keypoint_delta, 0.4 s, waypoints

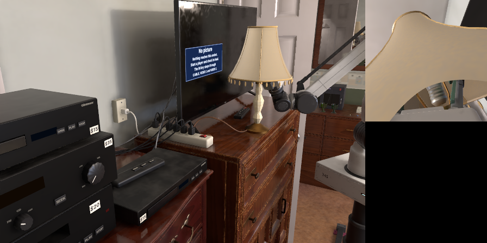R 322 130 1280, -47 -84 -26, -74 22 64, 67. Base. Camera 1693, -1 30 95, 100 2 0

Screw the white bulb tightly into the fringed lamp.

R491500514517504497518498449 B500500500
